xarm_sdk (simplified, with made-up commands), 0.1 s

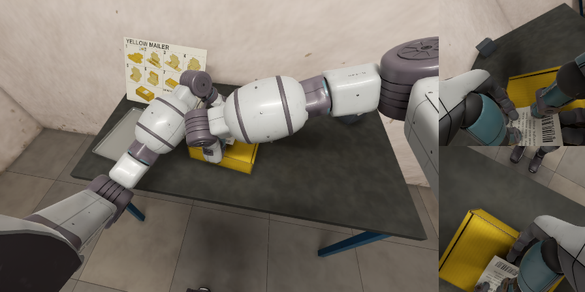R 581 94 908, 86 -11 -50, -49 8 -87, 31, tips 22 32 153, 29 84 155, 6 84 154. L 670 86 883, 0 1 -100, -39 92 1, 15, tips 21 -39 154, 30 -74 154, 6 -75 154. Base. Head 11 54. Camera 124 14 1518, 57 12 -81, 20 -98 0
right.set_servo_cartesian([581.2, 93.8, 908.3, -119.7, 0.7, -97.6])
right.set_gripper_position(224)
right.move_thumb(21.6, 32.1, 153.2)
right.move_index(29.5, 84.0, 154.5)
right.move_middle(6.0, 83.8, 154.5)
left.set_servo_cartesian([670.4, 85.7, 883.4, 179.4, 0.1, -157.3])
left.set_gripper_position(106)
left.move_thumb(21.2, -39.2, 153.5)
left.move_index(29.8, -73.6, 154.3)
left.move_middle(6.0, -75.3, 154.3)
base.move(0.0, 0.0, 0.0)
head.move(11.4, 54.4)

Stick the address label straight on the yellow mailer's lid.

right.set_servo_cartesian([575.0, 94.5, 908.3, -119.7, 0.7, -97.6])
right.set_gripper_position(220)
right.move_thumb(21.4, 31.6, 153.1)
right.move_index(29.5, 83.9, 154.6)
right.move_middle(6.0, 83.8, 153.7)
left.set_servo_cartesian([670.8, 86.6, 875.3, 179.1, 0.0, -157.2])
left.set_gripper_position(163)
left.move_thumb(20.9, -37.2, 154.7)
left.move_index(29.8, -81.4, 156.2)
left.move_middle(5.9, -78.2, 156.1)
base.move(0.0, -0.1, 0.0)
